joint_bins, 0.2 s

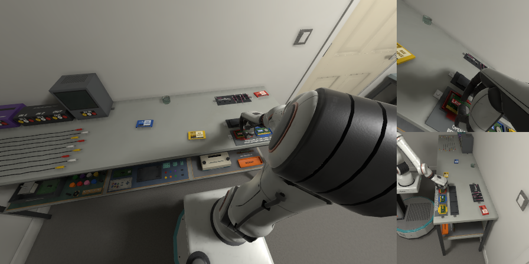R joints 41 -5 137 48 36 -95, 458 -195 21, 3 3 -100, 100 0 3, 1, tips 24 50 155, 26 80 157, 9 64 89, -14 61 79, -31 60 72. Torso joints 376. Base. Camera 15 143 636, 62 -10 -78, -16 -99 0

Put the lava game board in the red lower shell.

123 136 110 113 138 136 14 128 124 128 127 133 128 128 128 132 128 127 131 128 127 130 128 128 128 128
